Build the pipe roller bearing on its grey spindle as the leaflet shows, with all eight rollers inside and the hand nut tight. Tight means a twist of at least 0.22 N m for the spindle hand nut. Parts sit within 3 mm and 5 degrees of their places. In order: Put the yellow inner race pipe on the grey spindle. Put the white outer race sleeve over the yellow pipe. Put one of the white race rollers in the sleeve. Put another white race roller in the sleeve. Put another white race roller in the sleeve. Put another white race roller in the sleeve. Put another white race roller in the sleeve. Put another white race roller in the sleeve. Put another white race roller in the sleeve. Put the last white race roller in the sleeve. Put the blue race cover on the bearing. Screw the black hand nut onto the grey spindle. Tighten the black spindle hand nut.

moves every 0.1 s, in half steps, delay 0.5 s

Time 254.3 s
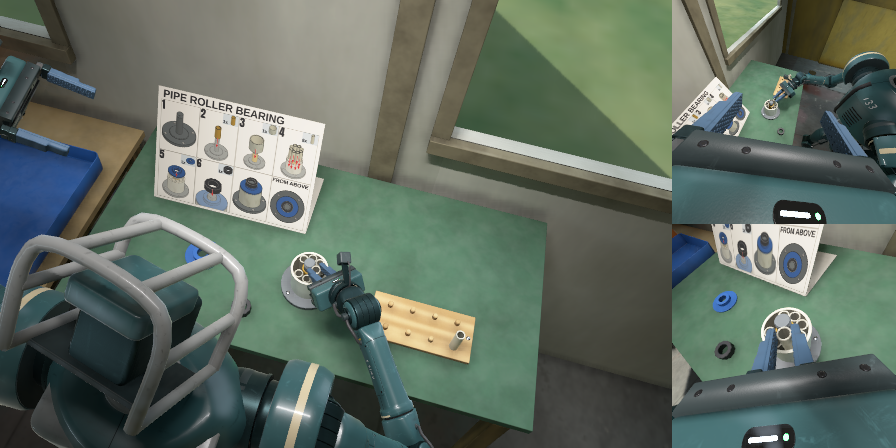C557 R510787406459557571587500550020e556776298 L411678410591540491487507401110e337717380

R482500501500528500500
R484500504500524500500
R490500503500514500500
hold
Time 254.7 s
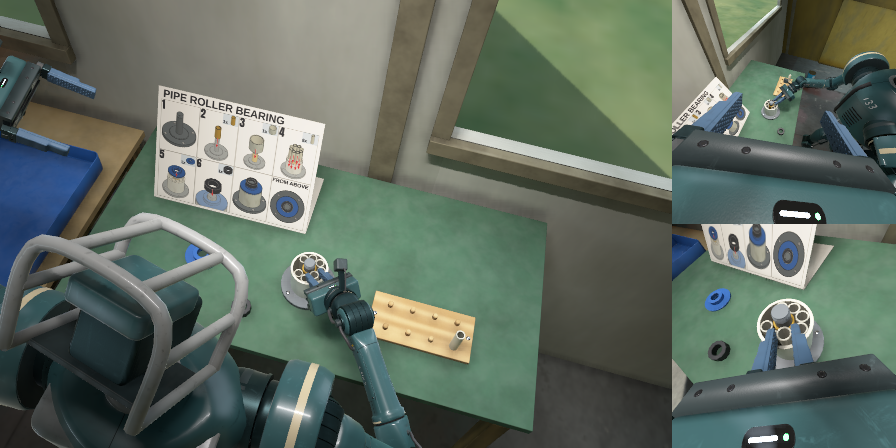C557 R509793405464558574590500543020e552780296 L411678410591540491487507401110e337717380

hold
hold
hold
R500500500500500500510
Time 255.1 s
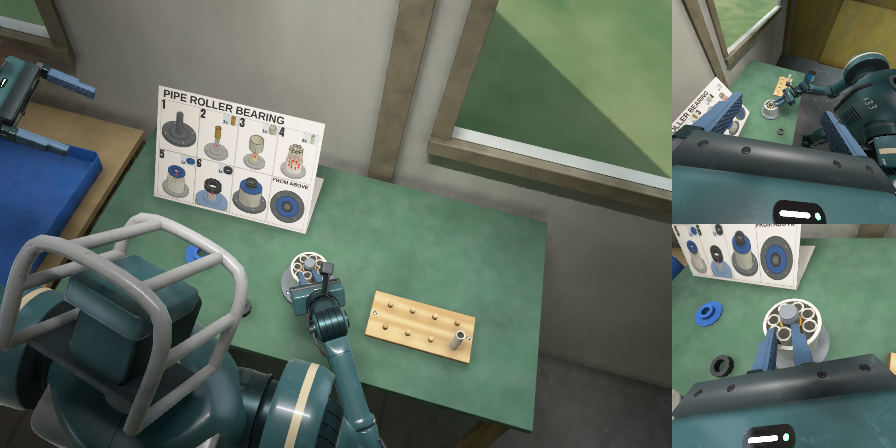C557 R505793405480558579597500525020e538787295 L411678410591540491487507401110e337717380

R500500500500500500508
hold
hold
R501496497
R508480485
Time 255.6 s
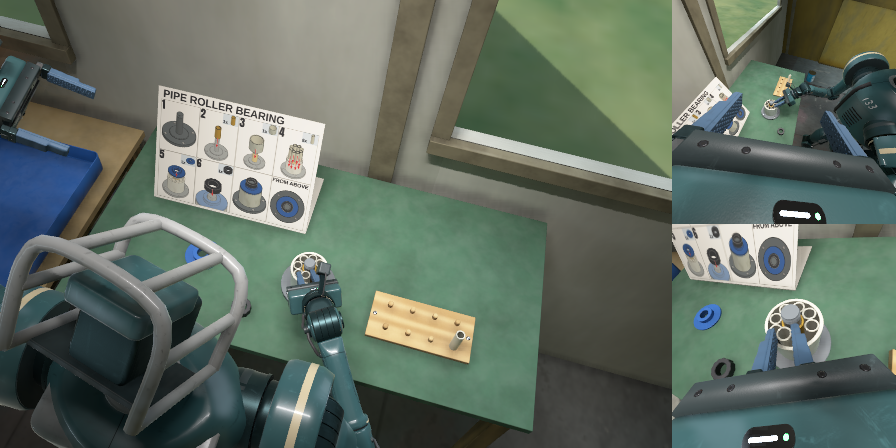C557 R504793405481558580597500523020e536788295 L411677410591540491487507401110e337717380

R520468469500502500506
R550472462500510500500
R584486461500520500500
R601496464500526500500
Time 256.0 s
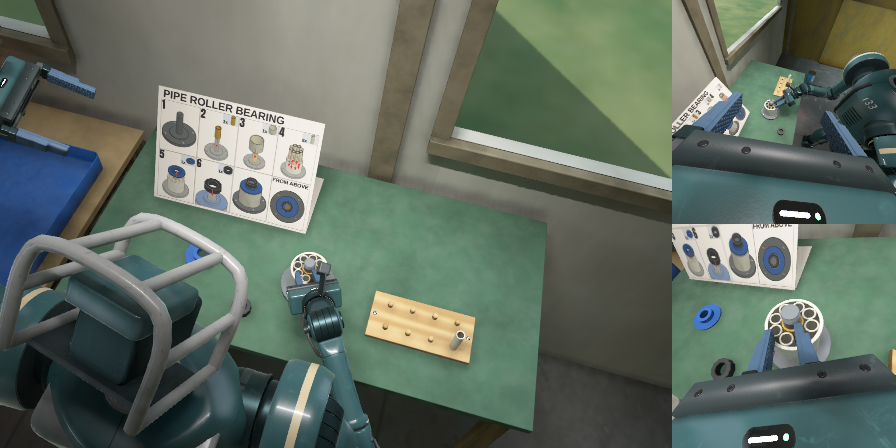C557 R504793405481558580597500523028e536788295 L411678410591540491487507401110e337717380

R609500466500528500500e522472440
R609502466500528500500e520472444
R607502467500528500500e511474449
R607502467500528500500e502478453
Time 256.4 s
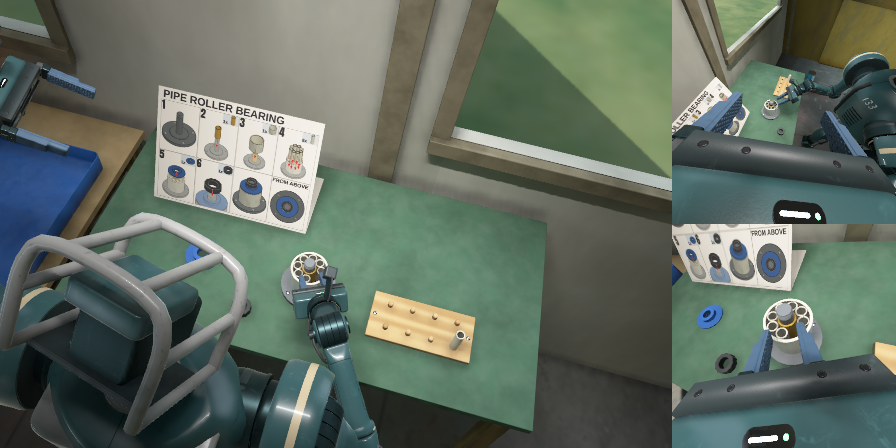C557 R510788400484558580598500520034e540786290 L411678410591540491487507401110e337717380

R609502466500528500500e500480459
R609504466499528498500e499484464
R609504466499528498500e497486470
R608502464500528500500e497488477
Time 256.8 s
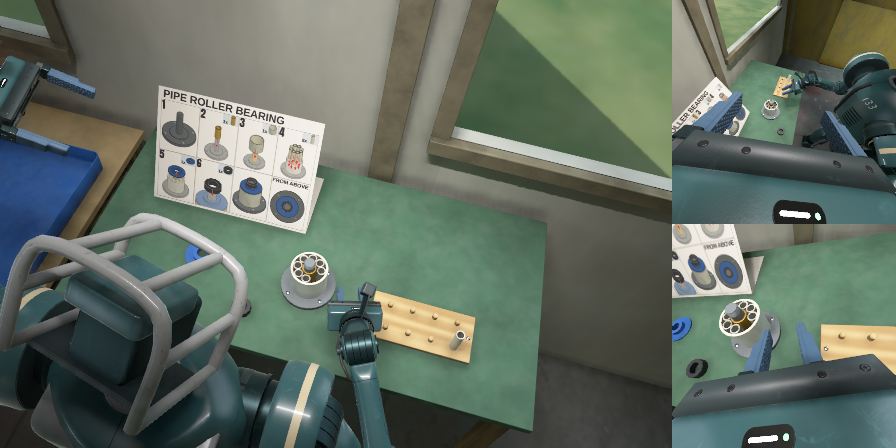C557 R532787392500558582600500500034e545780277 L411678410591540491488507401110e337717380

R608502464500528500500e498492483
R606504465501526497500e500492487
R602506465499524498500e504492491
R581510472500522500500e499500498
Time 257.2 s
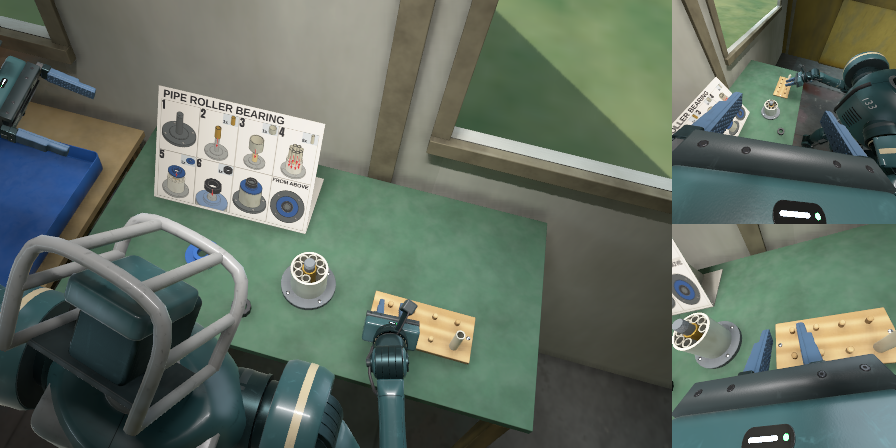C557 R556788385516558580598500480034e545775268 L411678410591540491488507401110e337717380

R554512482500518500500
R529512491
R512508496
R504506498
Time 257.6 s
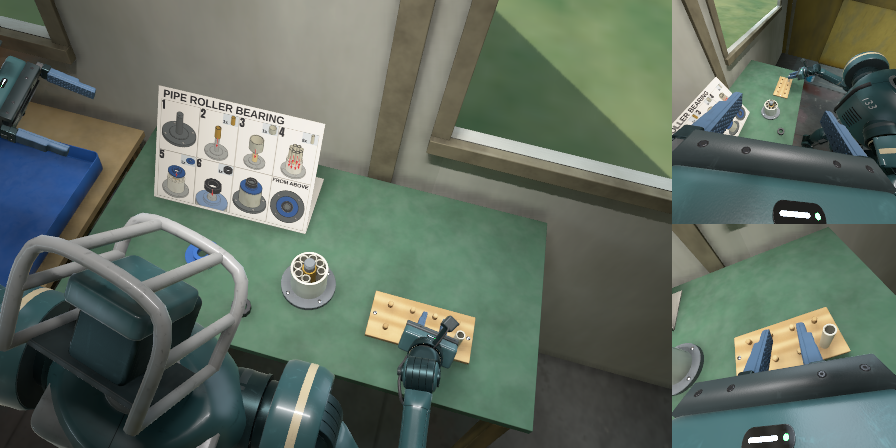C557 R579788377532557575592500461034e545773264 L411678410591540491488507401110e337717380

hold
hold
hold
R502514504500502500500
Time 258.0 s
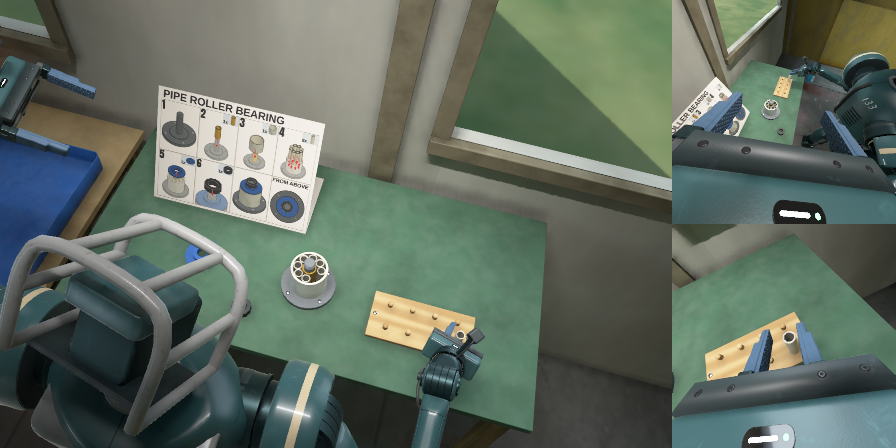C557 R592791372541558571587500450034e545773264 L411678410591540491488507401110e337717380

R503526505
R504530507
R503526505
R502514504
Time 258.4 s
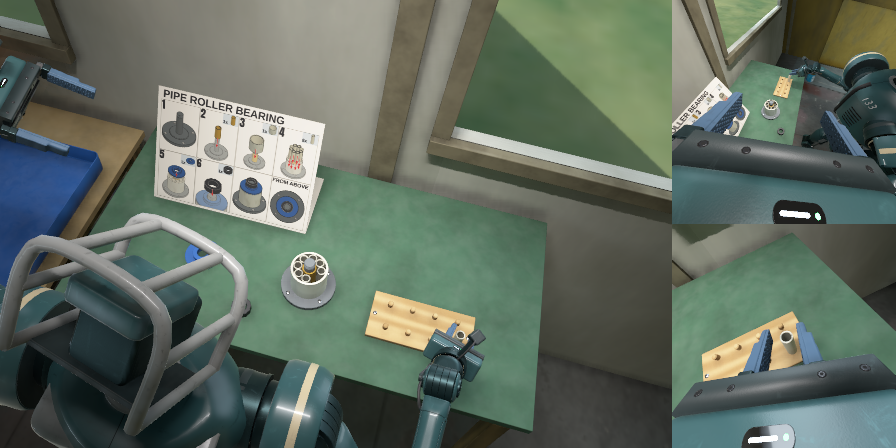C557 R592791372541558571586500450034e545773264 L411678410591540491487507401110e337717380

R500504500
hold
R500500500500500500480
R500500500
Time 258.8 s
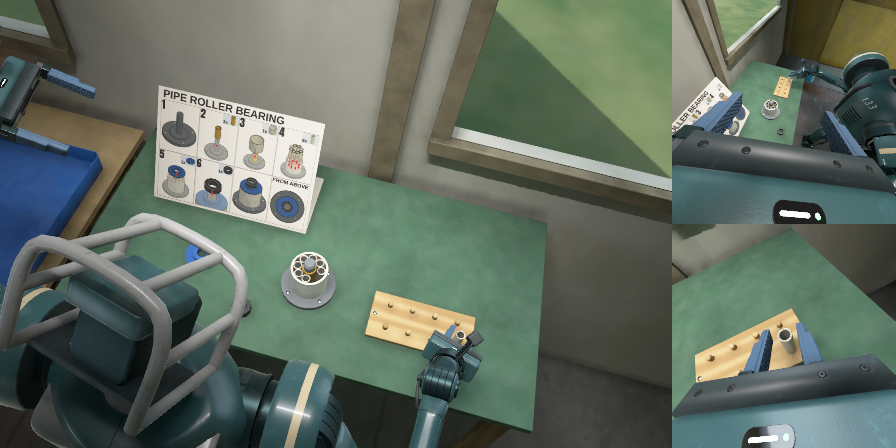C557 R593797373542558570586500449034e544775265 L411678410591540491487507401110e337717380

hold
hold
hold
hold
R500500500500500500493
